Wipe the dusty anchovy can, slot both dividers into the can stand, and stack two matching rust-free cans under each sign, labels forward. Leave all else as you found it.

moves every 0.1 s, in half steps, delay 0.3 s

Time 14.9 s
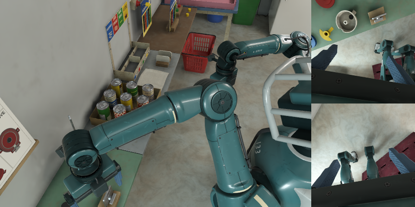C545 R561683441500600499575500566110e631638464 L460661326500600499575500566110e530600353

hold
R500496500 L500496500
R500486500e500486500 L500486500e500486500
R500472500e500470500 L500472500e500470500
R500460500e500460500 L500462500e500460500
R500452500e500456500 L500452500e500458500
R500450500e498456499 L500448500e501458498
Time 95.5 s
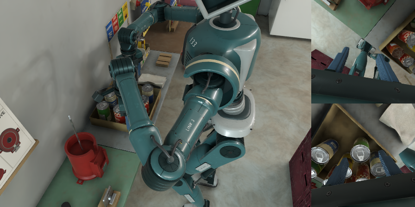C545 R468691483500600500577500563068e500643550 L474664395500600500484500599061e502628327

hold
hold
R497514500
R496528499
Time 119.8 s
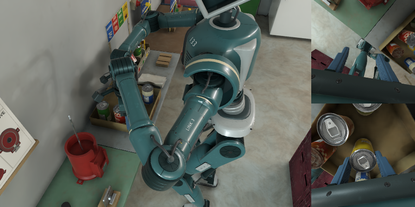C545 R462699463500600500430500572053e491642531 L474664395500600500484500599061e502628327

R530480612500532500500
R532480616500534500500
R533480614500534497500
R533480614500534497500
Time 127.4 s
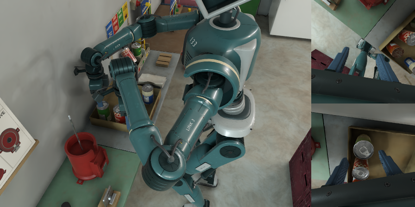C545 R437693449500600500493500600068e487638505 L474664395500600500484500599061e502628327

R500534500500500500474
R500518500
hold
hold
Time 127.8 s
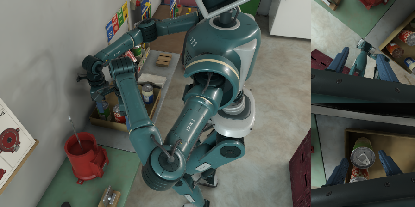C545 R437702449500600500493500600068e488643504 L474664395500600500484500599061e502628327

R500498500
R500484500500502500500
R500466500500504500500
R502444501500506500500
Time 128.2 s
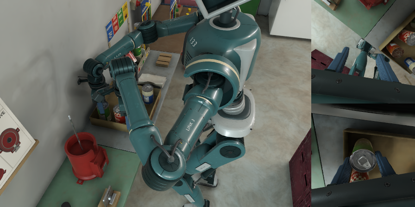C545 R437704449500600500493500600053e488643504 L474664395500600500484500599061e502628327

R502430507500508500500
R505432519500510500500
R510442533500512500500
R517454559500516500500
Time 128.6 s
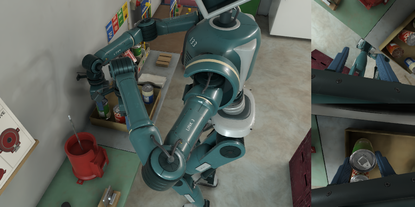C545 R437695450500600500496500600053e487638506 L474664395500600500484500599061e502628327

R523466584500520500500
R529476603498522499500e519504606
R533482611498522499500
R533486614501522498500
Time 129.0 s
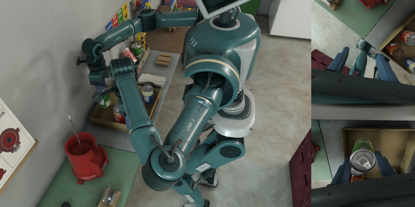C545 R440683460499600500507500600053e488633520 L474664395500600500484500599061e502628327

R533486614501522498500
R533486614498522499500
R532486616498522499500
R532486616501522498500
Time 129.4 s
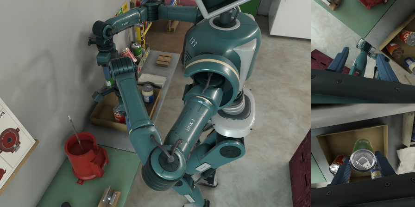C545 R447679484499600500524500597053e495634544 L474664395500600500484500599061e502628327

R531486613501522498500
R533484614501522498500
R533486614500522500500
R531484613500522500500
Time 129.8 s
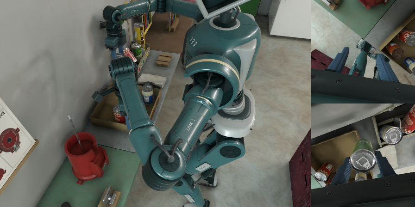C545 R454676509499600500540501592053e509633563 L474664395500600500484500599061e502628327

R533484611501522498500
R533484614501522498500
R531486610500522500500
R526494596500520500500
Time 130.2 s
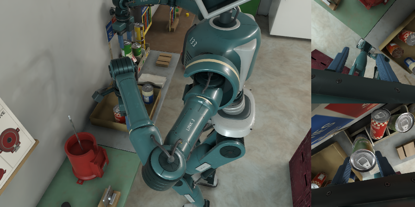C545 R461673535500600500555501584053e525632575 L474664395500600500484500599061e502628327

R521504574500514500500
R511516541500510500500
R505522516
R502514504
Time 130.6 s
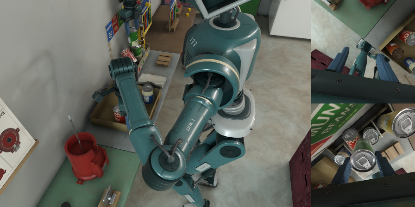C545 R468671557500600499567501574053e538632581 L474664395500600500484500599061e502628327

R500504500
hold
hold
hold
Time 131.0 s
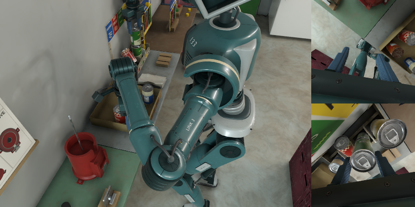C545 R469674561500600499570501572053e540633581 L474664395500600500484500599061e502628327

hold
hold
R500498497
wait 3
R500510503
R499520504
R498518503
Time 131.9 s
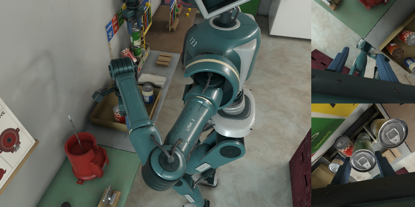C545 R469674561500600499569501572053e539633581 L474664395500600500484500599061e502628327

R499510502502500501510
R500504500502500501506
hold
R500500500
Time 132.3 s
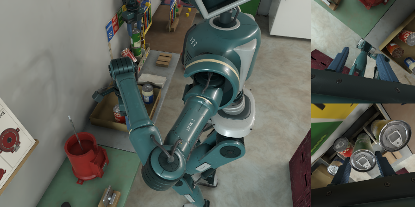C545 R468678561500600499570501572053e540634581 L474664395500600500484500599061e502628327

hold
hold
R500486500
R501470496500502500500
R499462484500506500500
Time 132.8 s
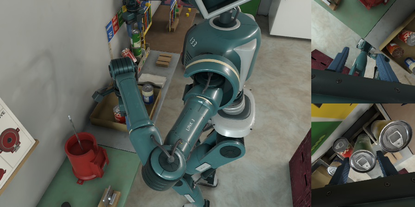C545 R468678561499600500570501572059e540634581 L474664395500600500484500599061e502628327

R496462469498510499500
R494474442498520499500
R492494415500530500500
R489510397500538500500e449500478
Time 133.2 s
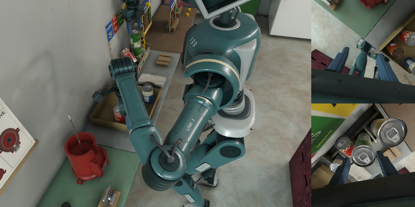C545 R468672559499600500572501570059e538632581 L474664395500600500484500599061e502628327

R489520387500542500503e445504473
R490524383498544499500e439510465
R488524385498544499503e435510460 Le500500500
R488526385500544500500e431512452
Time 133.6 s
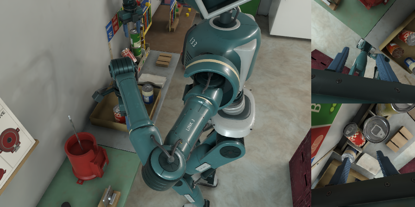C545 R466671540499600500587500550059e527632576 L474665395500600500484500599061e502628327

R488522385499542502500e432512444
R488522385497542500500
R488524385498544499500
R488524385500544500503
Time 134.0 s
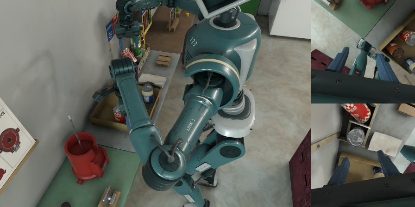C545 R464676514500600501598500519063e512635565 L474665395500600500484500599061e502628327

R488524385499542502500
R490522386499542502500
R490524386499544502500
R490524383499544502500
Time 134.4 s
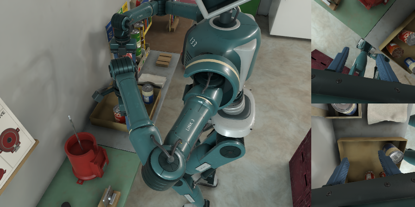C545 R461682488500600500599500487066e498638548 L474664395500600500484500599061e502628327

R489522387497542500500
R490520396499538502503
R490518409500534500500
R493514434500524500500
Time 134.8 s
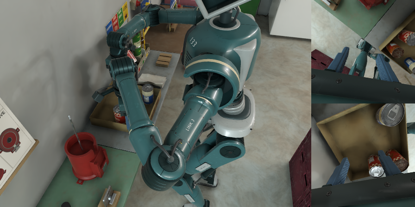C545 R459687462500600500589500455066e490640527 L474664395500600500484500599061e502628327

R495510458499516502500
R498504480
hold
hold
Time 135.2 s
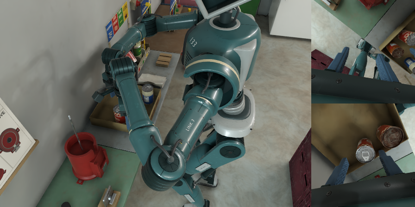C545 R457690445500600501577500437069e487641512 L474664395500600500484500599061e502628327

hold
hold
hold
R499500502
hold
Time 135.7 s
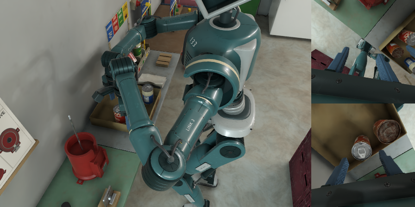C545 R457691443500600500576500435069e487641511 L474664395500600500484500599061e502628327

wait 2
R497512500
R494528501
R494542501
R494548501
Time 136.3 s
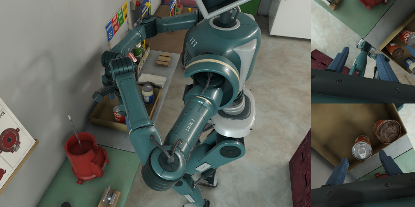C545 R456692444500600500576500435069e488642511 L474664395500600500484500599061e502628327

R497546500
R500534500500502500473
R500518500
R500504500
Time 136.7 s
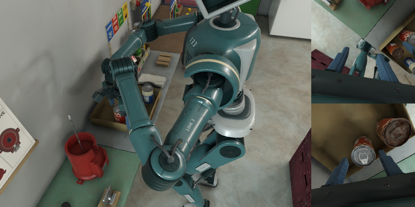C545 R455701444500600500576500435069e488646511 L474664395500600500484500599061e502628327

hold
hold
hold
R500496500
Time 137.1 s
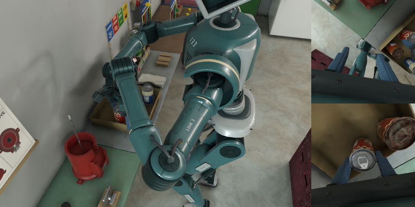C545 R456704444500600500576500434053e489647511 L474664395500600500484500599061e502628327

R500484500
R500466503500498500500
R501448508500494500500
R502438520500488500500
R505438542500476500500
R506450568500462500500
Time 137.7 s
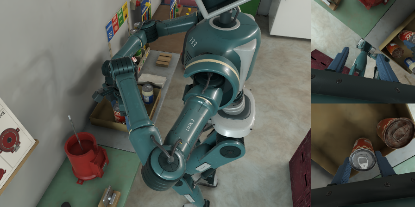C545 R456699444500600500576500435053e488644512 L474664395500600500484500599061e502628327

R506462591500448500500
R508470610501436498500
R509476619501432498500
R510476621500430500500
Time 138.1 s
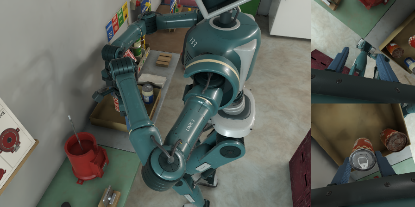C545 R457687455499600500589500455053e489638526 L474664395500600500484500599061e502628327

R511476623500430500500
R510476621503430500500
R509476619503430500500
R509476619501432498500
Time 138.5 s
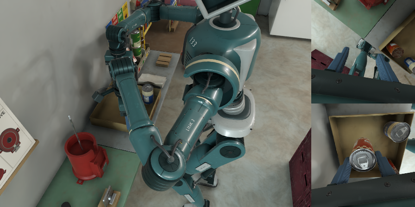C545 R459681481499600499600501505053e498635548 L474664395500600500484500599061e502628327

R510476621501430498500
R510476621502430501500
R509476619502430501500
R510478614503432500500
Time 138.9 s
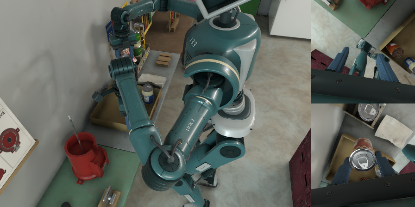C545 R461676508500600499584500555053e512633565 L474664395500600500484500599061e502628327

R508486600501440498500
R506496581500450500500
R503512548502468501500
R502520520503484500500
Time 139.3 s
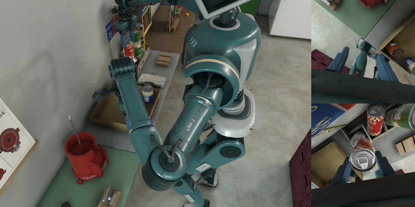C545 R463671534500600500545500589053e525631575 L474664395500600500484500599061e502628327

R500516503
R500504500500498500500
hold
R500498500
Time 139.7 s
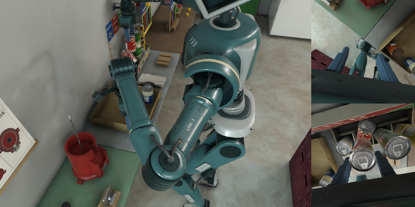C545 R464674543500600500526500597053e529632577 L474664395500600500484500599061e502628327

R498502499
R500512500500502500500
R500520500
R500516500500502500500
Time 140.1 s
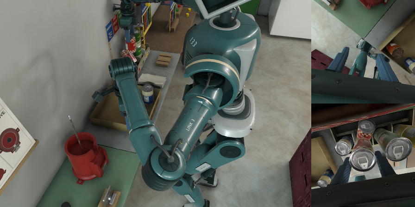C545 R464674543500600500525500597053e529633577 L474664395500600500484500599061e502628327

R500508500500502500510
R501502498500500500506
hold
hold
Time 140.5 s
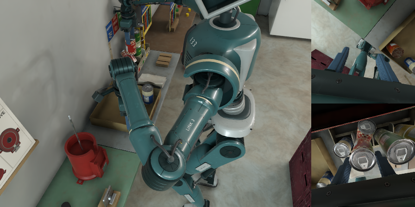C545 R464678543500600500527500596055e529634577 L474664395500600500484500599061e502628327

hold
hold
hold
hold
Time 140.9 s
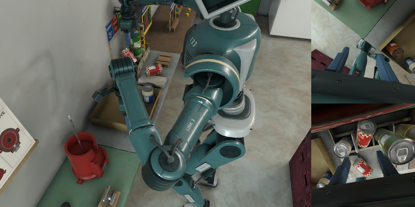C545 R464678543500600500526500596059e529634577 L474664395500600500484500599061e502628327

hold
hold
R514500495
R530500488500498500500
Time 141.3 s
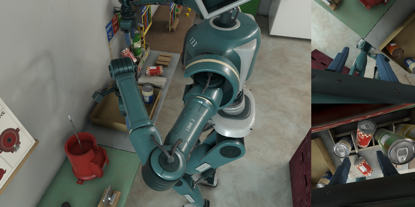C545 R464678543500600500526500596059e529634577 L474664395500600500484500599061e502628327

R546502473500496500500
R555504452500494500503
R550508425500494500500
R539510401500494500500
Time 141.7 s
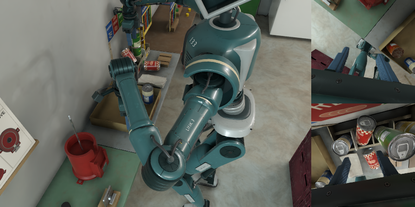C545 R468678541500600500525500597059e533634579 L474664395500600500484500599061e502628327

R527512390498494499500
R521512385498494499503
R521512382498492499500
R522512380500492500500e420502440
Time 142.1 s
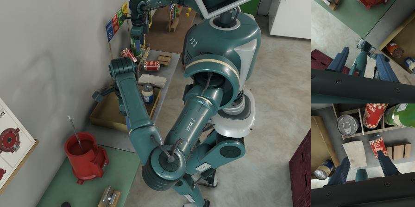C545 R478680523499600500521500598062e527636576 L474664395500600500484500599061e502628327

R522512383500494500500e422504431
R520512386498492499500e426512425
R516522404498492499500e442514432
R514530427500494500503e459518445
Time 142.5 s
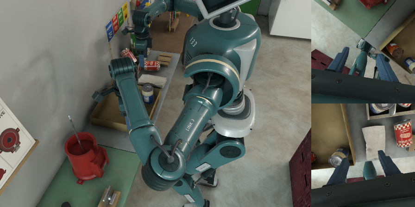C545 R483682497499600501516500599065e510638563 L474664395500600500484500599061e502628327

R506532459
R502530484497498500500
R500518497
hold
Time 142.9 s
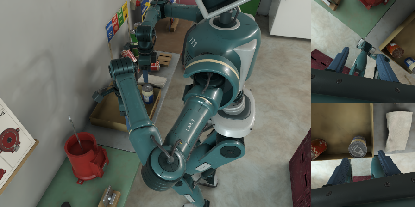C545 R487688478500600501511499599068e500641550 L474664395500600500484500599061e502628327

R500500500
hold
hold
hold
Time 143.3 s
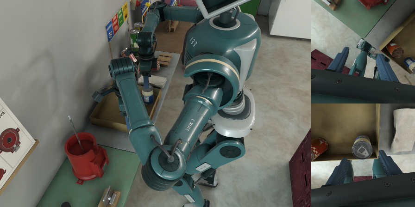C545 R487691477500600499510501599068e500643550 L474664395500600500484500599061e502628327

R498514499
R497528498
R497542498
R496548499
R497544500
R498534499500500500474
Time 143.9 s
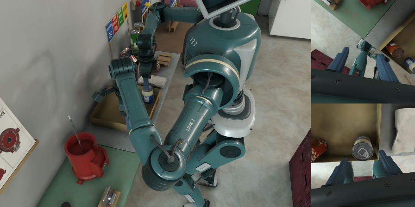C545 R486695476500600500510501599068e501646550 L474664395500600500484500599061e502628327

R500518500
hold
hold
hold
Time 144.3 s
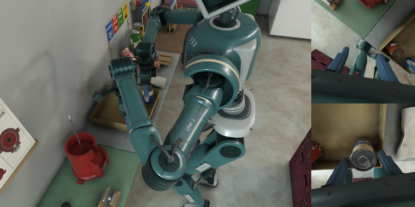C545 R486704476500600500510500599061e502649549 L474664395500600500484500599061e502628327

hold
R500498500
R500484500
R499466502
R497446508502504501500
